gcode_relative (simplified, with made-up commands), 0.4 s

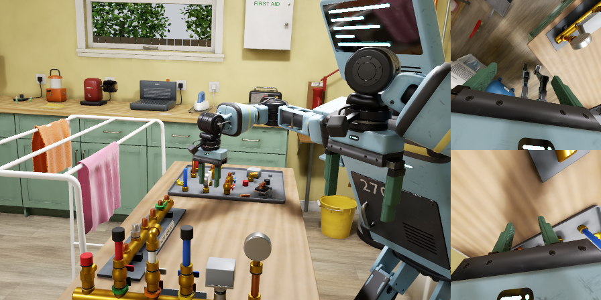R 367 -533 104, 0 -1 -100, 54 -84 1, 49. L 487 209 323, 0 0 -100, 0 -100 0, 110. Base. Camera 984 629 556, -49 -84 -25, -87 50 4

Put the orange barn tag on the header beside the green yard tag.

T1 G91 G1 X-78.5 Y-14.6 Z-20.8 A0.1 B0.3 C16.1 S48.8
